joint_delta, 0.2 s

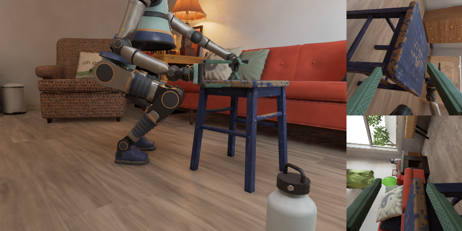R joints -25 7 17 90 2 22 -78, 411 -410 487, 97 -23 0, 0 0 -100, 80. L joints 61 24 -94 39 -17 60 -23, 550 76 509, 8 -91 -41, 3 -41 91, 80. Torso joints 56. Camera 273 -1386 469, -8 98 -16, 100 8 1

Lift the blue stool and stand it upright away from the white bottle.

R496500501511499493502500 L504509499517498492507500 T476
